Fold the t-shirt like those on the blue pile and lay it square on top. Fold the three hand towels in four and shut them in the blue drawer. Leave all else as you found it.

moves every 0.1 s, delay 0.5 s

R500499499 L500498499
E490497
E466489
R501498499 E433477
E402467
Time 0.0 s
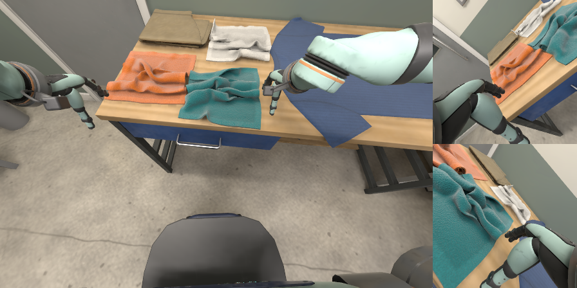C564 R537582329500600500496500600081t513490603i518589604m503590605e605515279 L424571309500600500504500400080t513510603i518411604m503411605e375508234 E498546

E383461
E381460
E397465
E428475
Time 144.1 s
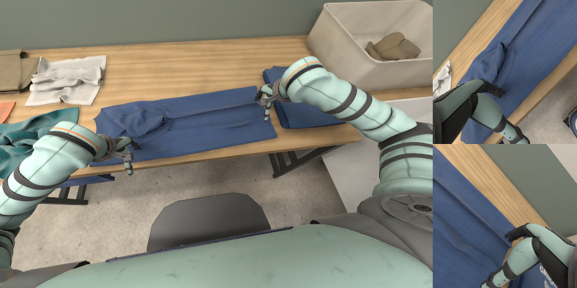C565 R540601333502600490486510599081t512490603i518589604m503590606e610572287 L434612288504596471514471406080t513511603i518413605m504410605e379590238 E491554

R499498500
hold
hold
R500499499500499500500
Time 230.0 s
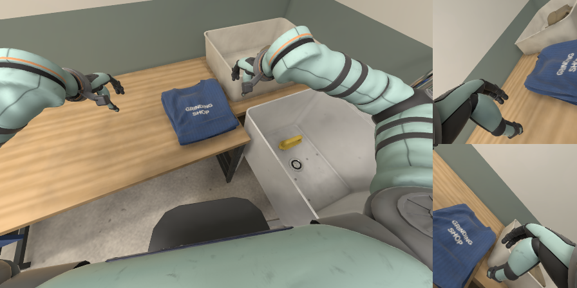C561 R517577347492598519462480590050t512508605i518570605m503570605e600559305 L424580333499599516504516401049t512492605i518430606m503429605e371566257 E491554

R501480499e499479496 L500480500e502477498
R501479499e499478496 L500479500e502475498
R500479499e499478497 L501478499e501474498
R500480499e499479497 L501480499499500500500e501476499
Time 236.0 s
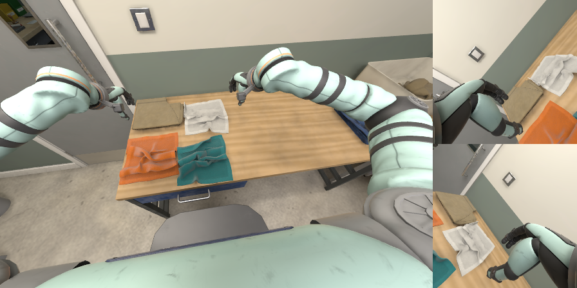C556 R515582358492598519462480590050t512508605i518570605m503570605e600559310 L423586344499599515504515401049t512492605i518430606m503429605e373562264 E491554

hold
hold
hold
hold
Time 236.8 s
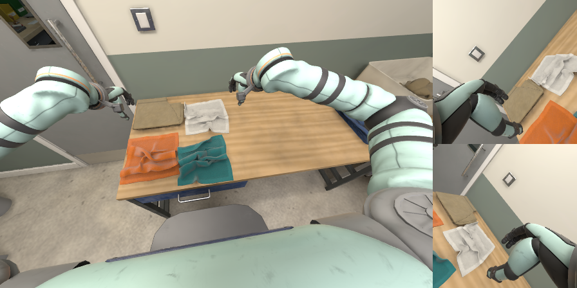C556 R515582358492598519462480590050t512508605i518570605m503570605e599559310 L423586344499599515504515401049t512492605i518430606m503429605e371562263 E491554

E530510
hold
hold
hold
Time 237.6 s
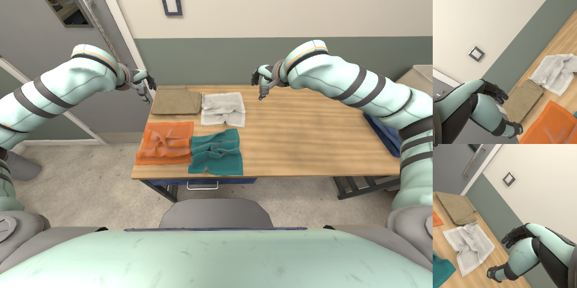C559 R533581355495598520475480595050t512508605i518570605m503570605e609558295 L439585354501599515490515402049t512492605i518430606m503429605e377561282 E500557

B494494501
B483484503
B473474505
B468470505
B470471505
B478478504
B490490502
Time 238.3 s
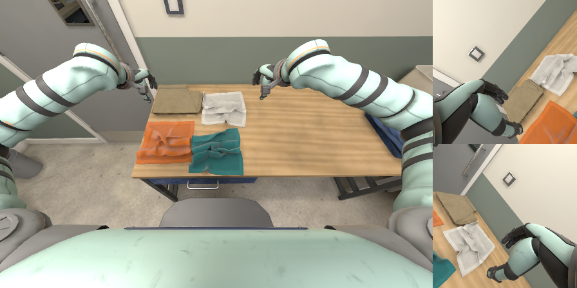C559 R534581354495598519476480595050t512508605i518570605m503570605e610558293 L440585354502599515490515402049t512492605i518430606m503429605e378561281 E500557

hold
hold
hold
hold
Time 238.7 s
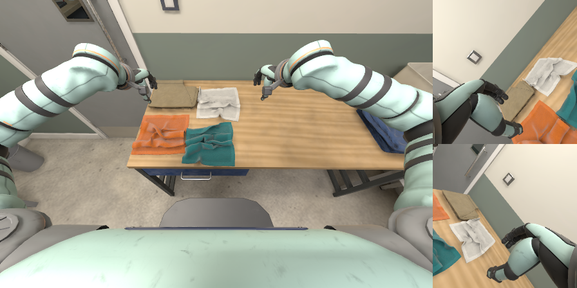C559 R534581354494598520476479595050t512508605i518570605m503570605e609558295 L440584354501599516489516402049t512492605i518430606m503429605e376561284 E500557

hold
hold
hold
hold
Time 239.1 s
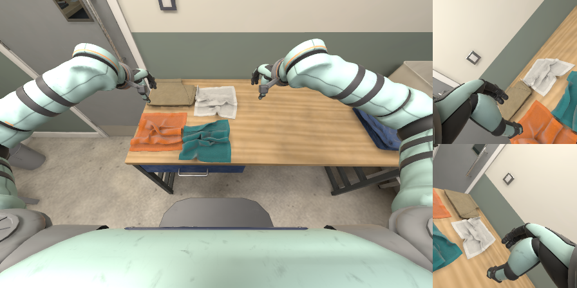C559 R532581355495598519476480595050t512508605i518570605m503570605e608558295 L439585355502599514490515402049t512492605i518430606m503429605e377561282 E500557

hold
hold
R500502498e500503500 L500502498e499502500
R502510497e501510501 L502509496e498506501
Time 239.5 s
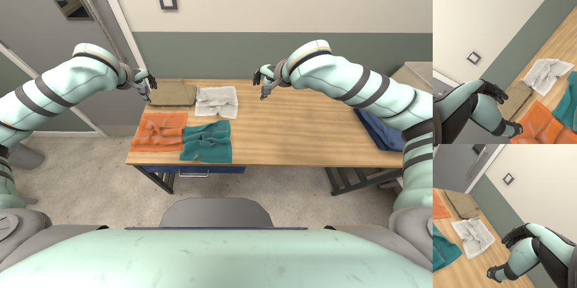C559 R533581354495598520476479595050t512508605i518570605m503570605e609558295 L440584354501599515490515402049t512492605i518430606m503429605e376561283 E500557

R502518497e501518503 L502518497e498513502
R501524499e501523503 L501524500e498518503
R500524501e501522503 L500523501e498518503
R500521501e501520504 L500520500e498518503
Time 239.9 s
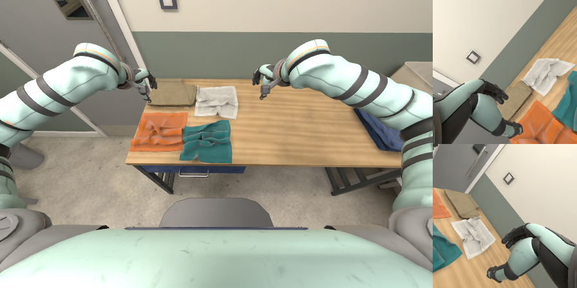C559 R533581354495598519476480595050t512508605i518570605m503570605e609558294 L440585354501599515490515402049t512492605i518430606m503429605e378561282 E500557

R500519499500500500500e501520504 L500520499e498518503
R500518498e501520504 L500519498e498517503
R501516498e501518504 L500516497e498515503
R501513498e501516505 L500512498e498513504
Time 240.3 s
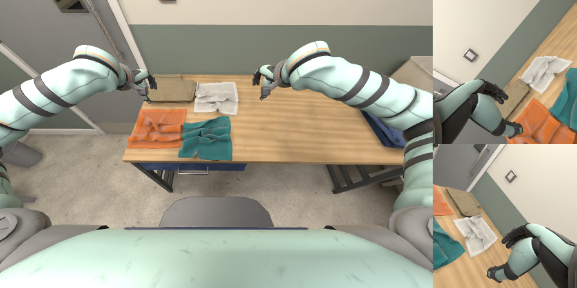C560 R533583353495598520476480595050t512508605i518570605m503570605e609558294 L440586353501599515490515402049t512492605i518430606m503429605e376559282 E500557

R500507498e501511505 L500506499e498509504
R500500498e500503503 Le499503503
L500497498
hold
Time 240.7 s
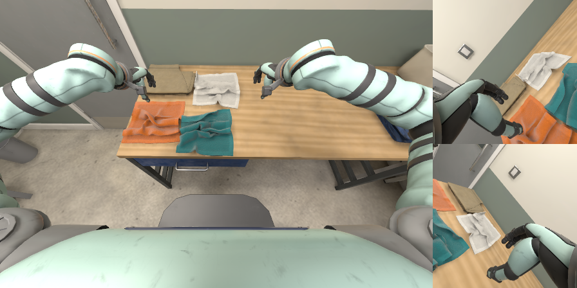C561 R533583349495598519476480595050t512508605i518570605m503570605e610557291 L440587349501599515490515402049t512492605i518430606m503429605e375557278 E500557

hold
hold
R497505497500501500500 L502505498
R494511494 L504510495
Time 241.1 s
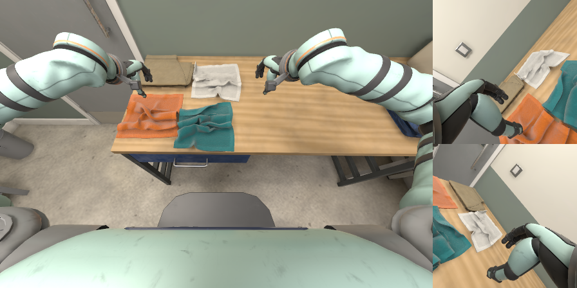C563 R534579346495598519476480595050t512508605i518570605m503570605e611554289 L440583346501599515490515402049t512492605i518430606m503429605e374553276 E500557

R491515491501502500500 L505514492499499500500
R489519488501503500500 L506518490499498500500
R488523487501504500500 L507521489499498500500
R487525486501504500500 L507523488
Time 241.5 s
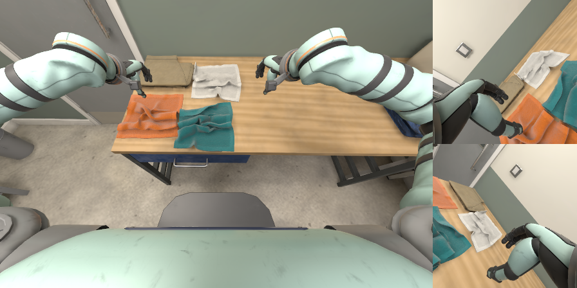C563 R534579346495598520476480595050t512508605i518570605m503570605e611554290 L440583346501599515490515402049t512492605i518430606m503429605e374553277 E500557

R486526486500504500500 L508523488499499500500
R486526486500504500500 L508523488499498500500
R487526486501504500500 L508524488499498500500
R487525486501503500500 L508523488499499500500
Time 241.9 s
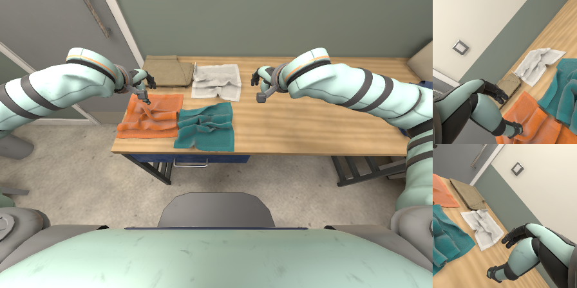C563 R530586343496598521479479595050t512508605i518570605m503570605e608559291 L442589343501599514491514401049t512492605i518430606m503429605e374556277 E500557

R487525486500503500500 L508523488499499500500
R487525486501504500500 L508523488499498500500
R486525486501504500500 L508523488499498500500
R486525486501504501500e483522496 L508523488499499500500
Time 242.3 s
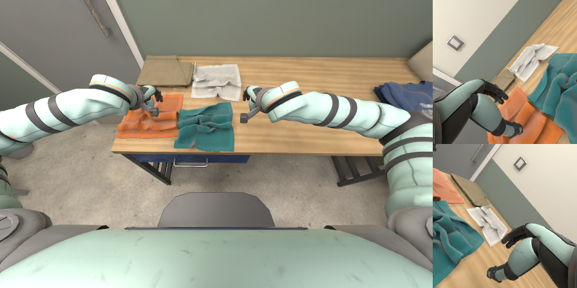C563 R524598337497598522485478596050t512508605i518570605m503570605e603569293 L445600338501599513494513401049t512492605i518430606m503429605e376563276 E500557

R487525486501504501500 L508523488498499500500
R487525486500503500500 L508523488498498500500
R488524487500503500500 L507522489
R489521488501503500500 L507519489500499500500
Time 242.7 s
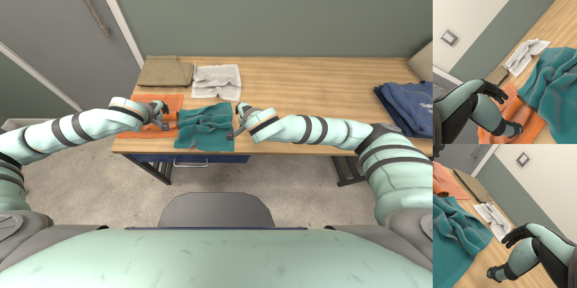C563 R518610331498597523490477597050t512508605i518570605m503570605e596580293 L449611333501599511496511401049t512492605i518430606m503429605e378572276 E500557

R491517490501503500500e488512495 L506515491499499500500
R494512493 L504511493
R497505496500501500500 L502505497
R500501498
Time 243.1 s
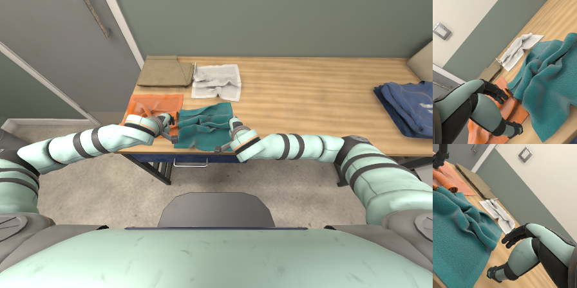C563 R512621326499597524496476597050t512508605i518570605m503570605e588591290 L452622328500600509498509400049t512492605i518430606m503429605e381580274 E500557

hold
hold
hold
hold
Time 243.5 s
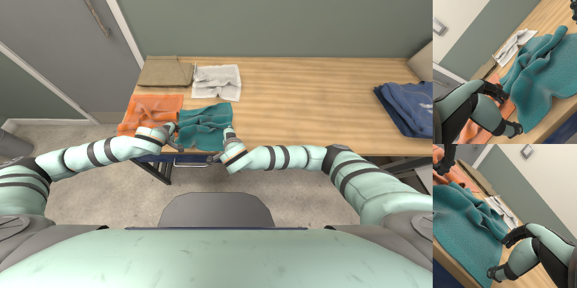C563 R508630322500597525500475597050t512508605i518570605m503570605e583597287 L454630325500600508500508400049t512492605i518430606m503429605e384586272 E500557

hold
R501499499
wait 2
R501506498 L503505499
R501513498 L505512499
R501517498 L506516499e506508501
R501519498 L505517499501499501500e506508501
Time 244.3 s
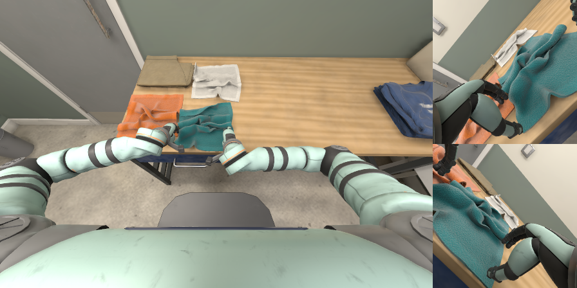C563 R508630321500597525500475597050t512508605i518570605m503570605e582598287 L455630325500600508500508400049t512492605i518430606m503429605e384586272 E500557

R501518498 L505516499
R501515498 L504513499
R501508498e500497502 L503507499
Re501496504
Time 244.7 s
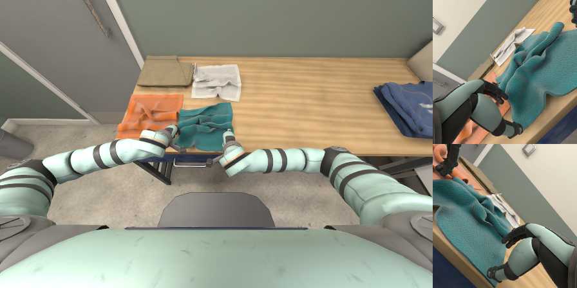C563 R508635321500597525500475597050t512508605i518570605m503570605e583598286 L456634325500600507500507400049t512492605i518430606m503429605e385588272 E500557

L500499499
hold
hold
R500500499 L501500499
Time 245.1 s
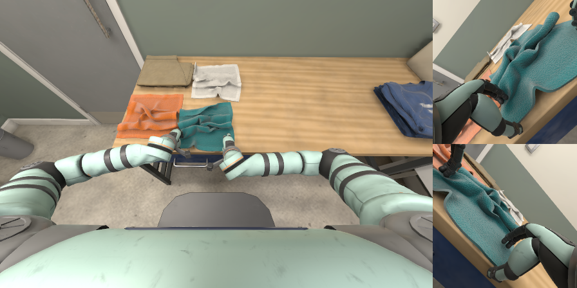C563 R508642320500597525500475597050t512508605i518570605m503570605e583599285 L457641325499600508500508400050t512492605i518430606m503429605e388591272 E500557

R500501499 L500502499i500500499
R500502499 L500502499
R500502499 L500502499
L500502499
hold
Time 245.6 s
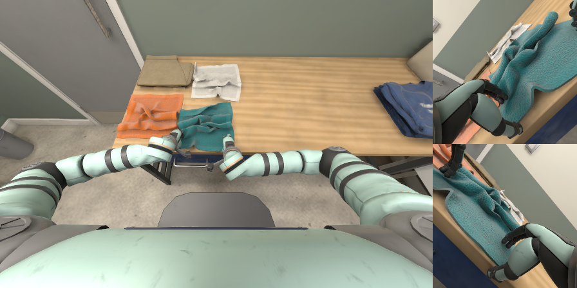C563 R508642320500597525500475597050t512508605i518570605m503570605e583598286 L458641325500600508500508400050t512492605i518429606m503429605e388592271 E500557

hold
Rt500503500i500498500m500499500 L500502498i500502501
R500499498t501514498i500491499m500495499 L500502497t501492499i500507500m500503499
R500499497t500504500i500495500m500495500 L500502497t502479497i500516499m500508499
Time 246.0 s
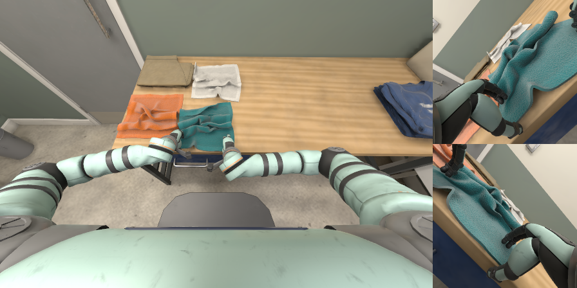C563 R508644321500597525500475597050t512508605i518571605m503571605e582599286 L458642325500600509500509400050t512492605i518429605m503429605e388592271 E500557

R500498497t500505500i500496500m500497500 L500502497t502474494i500519497m500510498
R501498498t501516497i500488498m500492499 L500501497t504464488i499525494m500515497
R501499498t503532489i499478494m500487497 L500500497t503468485i499524491m500516496
R500499497t504538483i499473491m501484495 L500499496t502480491i500518494m500513497
R500498498t504536483i499479492m501486496 Lt500491497i500512497m500507500
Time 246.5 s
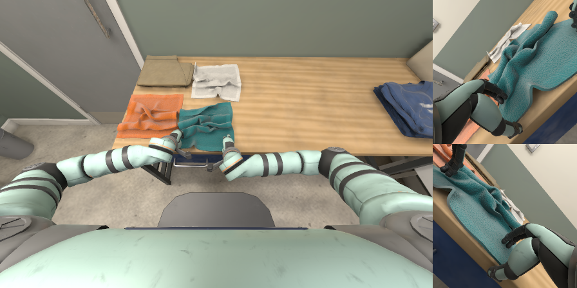C563 R508644320500597525500475597046t513511605i518569605m503570605e582599286 L458642325500600508500508400048t512491605i517430605m503429605e388592271 E500557

R501499500500500500500t504529486i500487496m500491498 L500499498t500497500i501509498m500503501
Rm500494500 L501500499t499499501i500507499m500502501
R501498502t503524489i501491498 L501500498t499501501i500506499
R501498501t503524489i500490497m500496500 Lt499501501m500502500
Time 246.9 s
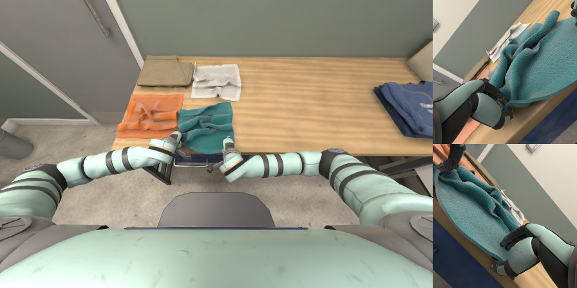C563 R508644319500597525500475597026t513521604i517557604m503562604e583599285 L458643324500600508500508400003t515462598i516449602m504445602e388592270 E500557

R501499500t502522490i500491497 L500500497t498501501i500505499
R501499499t503523489i500489496m500495499 L500500496t499499500i500506498m500502500
R501499498m500496499 Lt500488495i500513495m500506498
R501499498t503526487i500486495m500494499 L501500497t502477487i499521490m501510496
